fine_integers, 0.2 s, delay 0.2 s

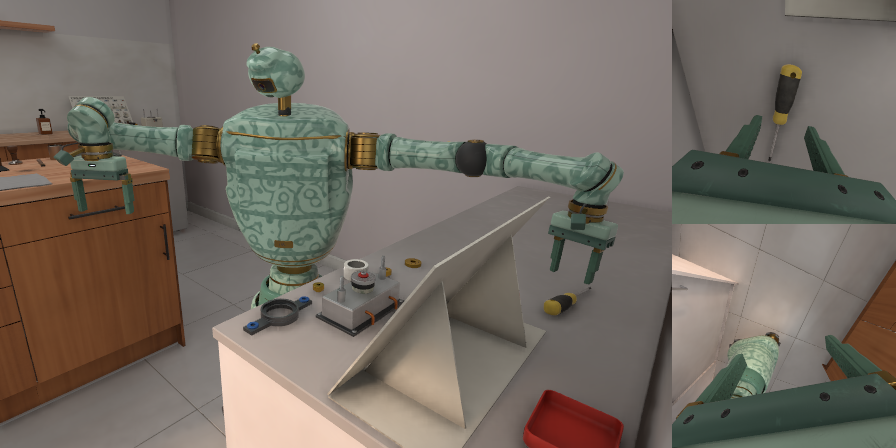R 431 -372 153, 0 0 -100, 0 -100 0, 110. L 470 702 79, 0 -1 -100, -73 -69 1, 60. Base. Camera 1318 273 447, -94 -9 -32, -10 99 2
43122,-37180,15264,31400,38,-21,11000,47048,70184,7945,28747,-12362,134,6014,0,0,0

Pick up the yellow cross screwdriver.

43077,-37219,15288,31406,38,-17,11000,47039,70564,7199,28888,-12410,44,6014,-5,5,3
